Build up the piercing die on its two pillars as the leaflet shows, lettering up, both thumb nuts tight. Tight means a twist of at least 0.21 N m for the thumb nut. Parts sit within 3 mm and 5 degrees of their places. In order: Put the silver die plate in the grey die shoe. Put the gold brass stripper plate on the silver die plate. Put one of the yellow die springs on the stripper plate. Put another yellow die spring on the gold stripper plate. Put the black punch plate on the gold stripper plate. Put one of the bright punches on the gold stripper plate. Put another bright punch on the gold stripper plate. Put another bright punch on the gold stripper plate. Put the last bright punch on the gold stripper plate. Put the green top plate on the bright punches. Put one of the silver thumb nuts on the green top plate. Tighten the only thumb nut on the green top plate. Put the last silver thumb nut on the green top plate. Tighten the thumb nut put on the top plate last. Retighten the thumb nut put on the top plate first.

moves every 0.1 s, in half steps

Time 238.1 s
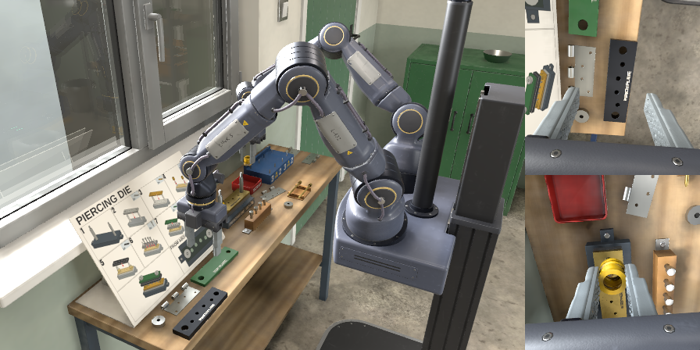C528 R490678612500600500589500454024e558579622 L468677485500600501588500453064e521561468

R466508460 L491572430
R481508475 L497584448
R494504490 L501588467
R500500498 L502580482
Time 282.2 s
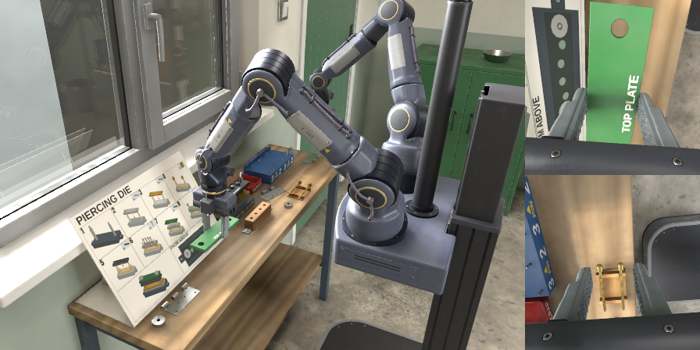C528 R552675649500600500589500454040e605561631 L472688527500600500587500451048e507569491

L538442590
L547460594500498500500
L551476597
L546486598
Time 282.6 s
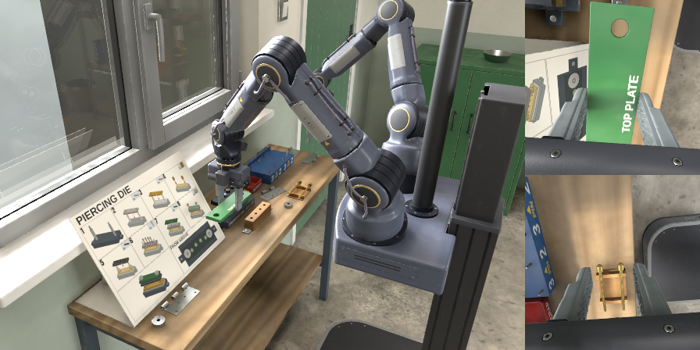C528 R552675649500600500589500454040e605561631 L482679547500600500588500452048e512565501

L535492602502498500500
L522494607
L505496608
L488498610
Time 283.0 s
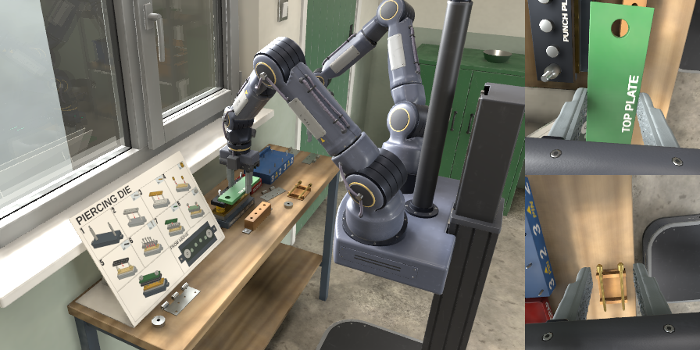C528 R552675649500600500589500454040e605561631 L486679570500600500588500453048e512570516

L472500600500498500500
L465502587
L470504565
L477504542
